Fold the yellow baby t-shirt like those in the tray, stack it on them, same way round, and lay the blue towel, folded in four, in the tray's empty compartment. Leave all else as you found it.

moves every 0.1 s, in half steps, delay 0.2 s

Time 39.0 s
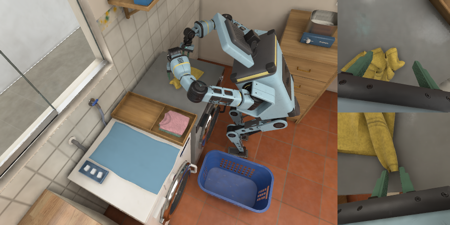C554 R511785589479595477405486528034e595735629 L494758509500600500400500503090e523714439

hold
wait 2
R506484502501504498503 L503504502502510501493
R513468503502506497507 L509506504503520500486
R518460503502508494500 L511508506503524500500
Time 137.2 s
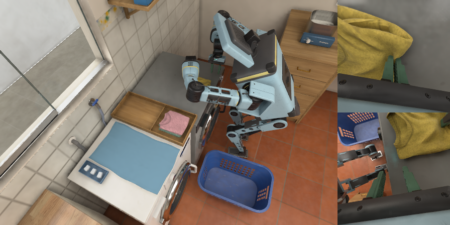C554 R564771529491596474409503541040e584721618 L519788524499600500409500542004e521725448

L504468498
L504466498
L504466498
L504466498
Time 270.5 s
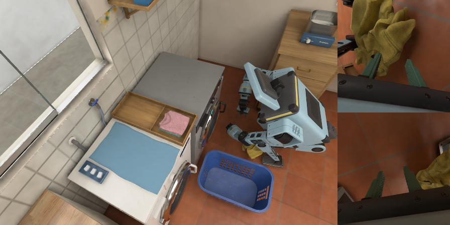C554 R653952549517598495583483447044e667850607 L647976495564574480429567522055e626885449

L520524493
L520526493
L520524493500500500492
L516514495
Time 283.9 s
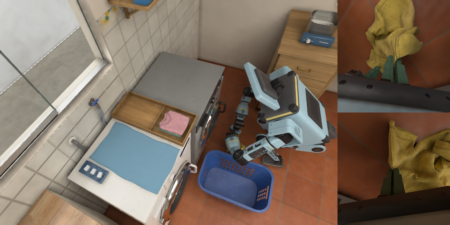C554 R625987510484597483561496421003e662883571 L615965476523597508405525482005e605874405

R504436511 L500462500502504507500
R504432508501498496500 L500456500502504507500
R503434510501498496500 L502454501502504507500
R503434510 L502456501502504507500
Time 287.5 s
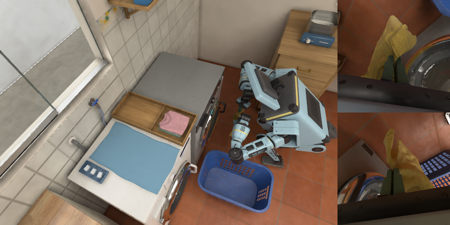C554 R626887520482598488566503425003e651834603 L613887477492598521400493496005e589842395

R500456500e508470496 L500456500e510476500
R500448500e508466496 L500448500e509470502
R500448500e508462496 L500446500e509466502
R498454499e508462496 L500454500e511466499
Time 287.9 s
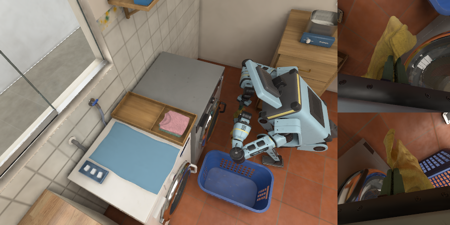C554 R626879520482598488566503425003e653830602 L613879477492598521400493496005e591839395

R500460500e511462496 L500460500e512464497
R500460500e512462497 L499460502e512464497
R500456500e512460497 L499456502e512462497
R500458500e512458497 L500460500e514460495
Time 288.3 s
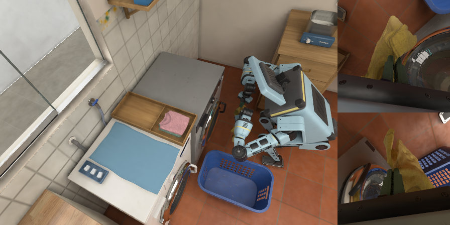C554 R626868520482598488566503425003e655819601 L613867477492598521400493496005e594829395

R500460500502500501500e514458495 L500460500e514460495
R500460500e514458495 L500460500500500503500e515460497
R498458499e514456495 L500456500e515458497
R498460499e515456497 L500458500e516456495
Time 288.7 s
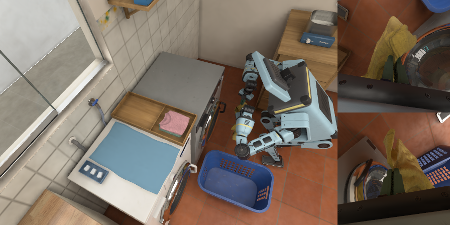C554 R626858520481598488566504425003e658810600 L613858477492597521400492495005e597820394

R500458500e515452497 L500458500e515454497
R500456500e514452498 L500456500e514456495
R500458500e514456498 L500458500e514458495
R500458500e514456498 L500458500e512458497
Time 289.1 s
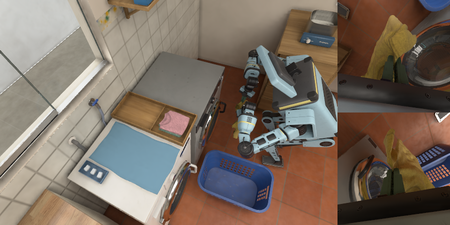C554 R626849520481598488566504425003e661800599 L613849477491597521400491496005e600810393

R500460500e512456497 L500460500e512458497
R500458500e512456497 L500460500e512458497
R500458500e512456497 L500460500e512460497
R500458500e511456499 L499458502e511460499
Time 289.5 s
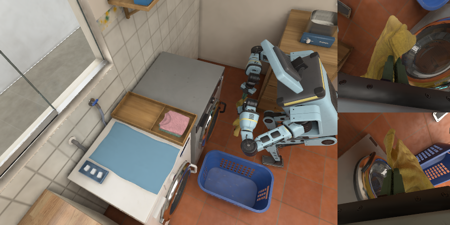C554 R626841520481598488566504425003e663792599 L613840477491597521400491496005e602803392

R500460500e510458497 L500458500e511460499
R500460500e510458497 L500458500e510460497
R498460499e510460497 L500462500e510462497
R500460500e510460497 L500462500e511464499
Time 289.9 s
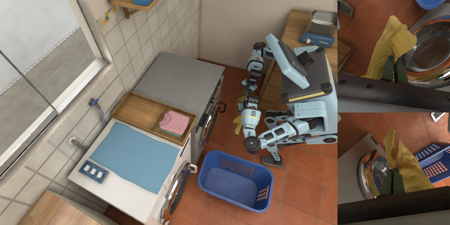C554 R626832520481598488566504425003e666783598 L613831477491597521400492496005e605794392

R500458500e508458499 L498456499e508462499
R500460500e507460498 L500458500e507464500
R500462500e507464498 L500462500500500497500e507466500
R500462500e507464498 L499462502e507466500
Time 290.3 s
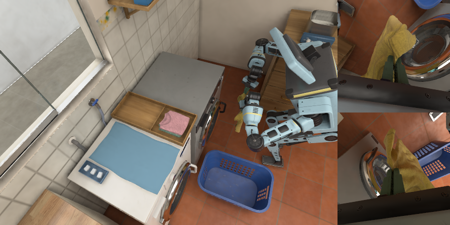C554 R626823520481598488566504425003e667774597 L613822477491597521400492496005e607786392

R500462500e507464498 L500464500500500500500e510468500
R500466500e507466498 L500468500e511470499
R500476500e507472498 L500474500e510476500
R500484500498500499500e506484499 L500484500e507488500
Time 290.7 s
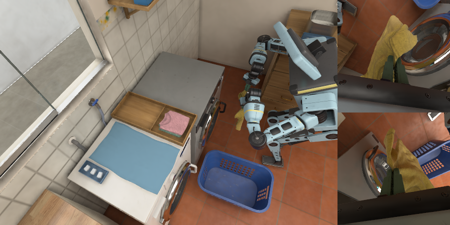C554 R626814520481598488566504425003e669766596 L613814477492598521400493496005e609779392

R500490500e503496500 L500492500e506500502
R500496500 L500496500
hold
hold
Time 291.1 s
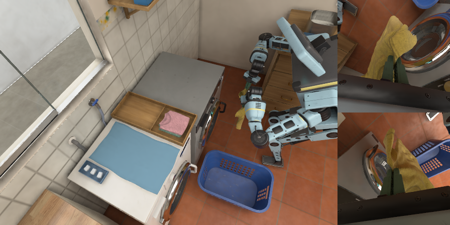C554 R626810520482598487566503425003e670762596 L613811477492598521400493496005e611776392

hold
R488468503502500507500 L489468501502500504500
R477436507504500511500 L476436505503500510500
R473424509505500514500 L471424508503500512500
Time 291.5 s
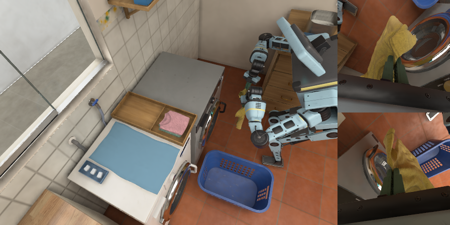C554 R626811520482598488566503425003e670762596 L613810477492597521400492496005e611776392

R473426509505500514500 L471428508505500514500
R471426508503500512500 L472428507505500514500
R471426508505500514500 L472426507503500512500
R472428511505500514500 L471426508503500512500e483450509
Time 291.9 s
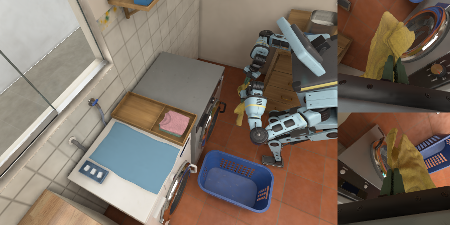C554 R621796522473596490566511425003e668755596 L607796479484596524401484495005e607769394

R472428511505500514500 L472428507505500514500e483434502
R470428510503500515500 L470428507506500515500e487438497
R470428510502500517500 L468428509508502516500
R468426509503498520500 L468426509508502516500
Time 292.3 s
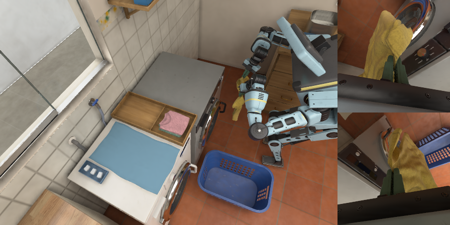C554 R615780524463593493564520426003e666746596 L601780480474593527403475495005e604758396

R468428509503498520500 L468428509507502518500
R470428510503498520500 L468428509508502519500
R470428510501498518500 L468426509509502517500
R469426511501498518500 L468426509509500517500
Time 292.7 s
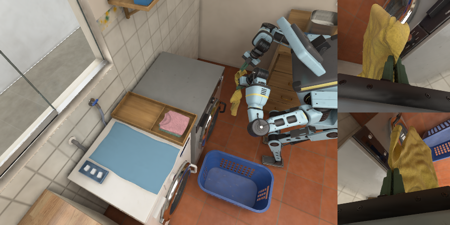C554 R607762527450586495561531427003e665737596 L593762482462587533408462494005e602747397

R468426509503498520500 L468428509508502516500
R468426509503498520500 L470428510508502516500
R470428510503498520500 L468426509509502517500
R473430509504498518500 L470428507508502516500
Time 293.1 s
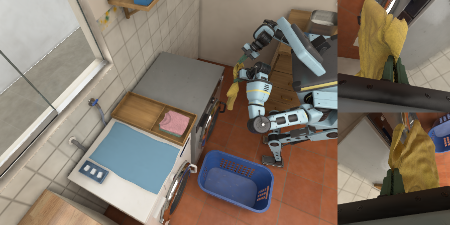C554 R602747529440580495558539428003e665732596 L587748484453580538412452493005e601742397

R472430507504500518500 L472432507505500516500
R472432507504500518500 L474432508507500518500e501464508
R473432509503498515500 L473432509508502516500e502466504
R473432509503498515500 L473432509506502515500
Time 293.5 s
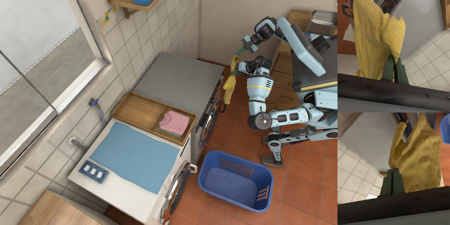C554 R595732530430571496553549430003e665726594 L581732486445572543419443491005e601735399

R472430507504498518500e505464494 L474430508505502516500
R472432507504498518500e523440500 L474432508507500518500
R474432508502500517500e543414503 L474432508508500516500
R476434509503500515500e555400497 L474432508506502515500
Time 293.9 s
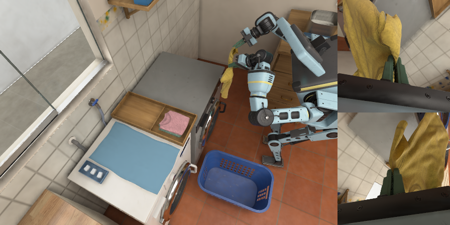C554 R589717532422562497547557432003e665720593 L575717488438563547426434489005e602728401

R477436510503498515500e560402491 L477436507506502515500
R486460509e540440493 L485460503503500510500
R496486505499500504500e517480498
hold
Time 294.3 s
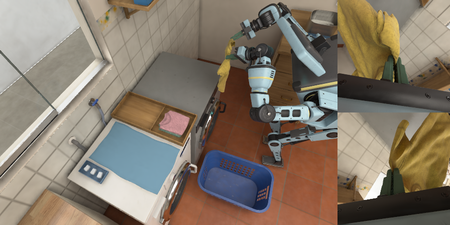C554 R584702534415552498541564435003e676700591 L570703489432553550433427486005e602722403

L500502500502500501500
hold
hold
hold
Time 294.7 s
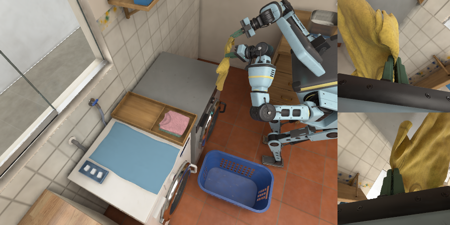C554 R583700534414551498539564434003e678698591 L569701490430551550435426486005e602722403

hold
hold
hold
hold
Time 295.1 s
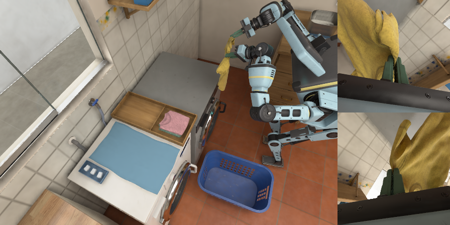C554 R583700534414551498539564434003e678698591 L569701490430551551435425486005e602722403

hold
hold
hold
B502500500
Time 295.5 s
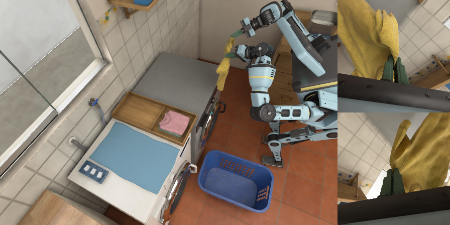C554 R583700534414551498539564434003e678698591 L569701490430551551435426486005e602722403

B509500500
B519500500
B530500500
B540500500
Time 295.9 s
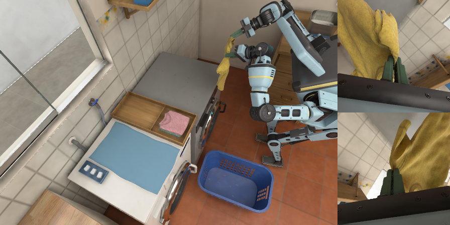C554 R583700534414550498539565434003e676698592 L568700490430551551435425485005e601722403

B549499500
B556499500
B561499500
B564500501
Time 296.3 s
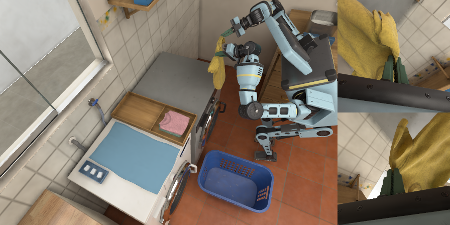C554 R567700539414550498539564434003e661698597 L552701495430551551435425485005e585722408

B566500501
B566499500
B563499500
B558500500
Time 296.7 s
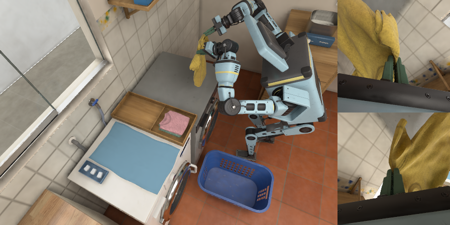C554 R536700549414551498540564434003e627698607 L522701504430551550435426485005e552722419

B552500500
B544500500
B535499500
B526499500
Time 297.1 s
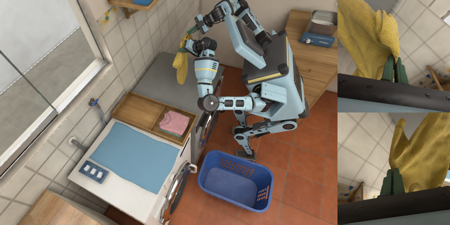C554 R512701556414551498540564434003e605698614 L498701512430551550435426485005e530722426

B515500500
hold
hold
hold
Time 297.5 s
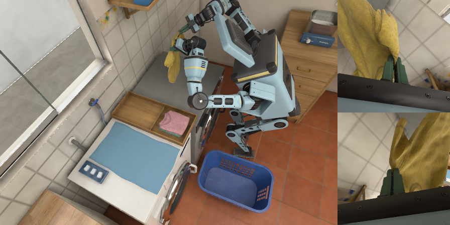C554 R502701560414551498540564434003e597698616 L488701515430551550435426486005e522722428

hold
hold
hold
hold
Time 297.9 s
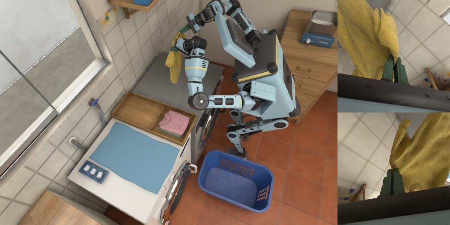C554 R504700559414551498539564434003e598698616 L490701515430551550435425485005e523722428

hold
hold
hold
hold
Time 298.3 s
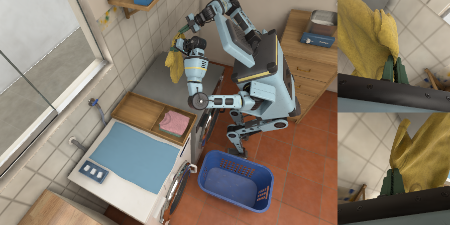C554 R504700559414551498540564434003e598698616 L489701515430551550435425485005e523722428

hold
hold
hold
hold
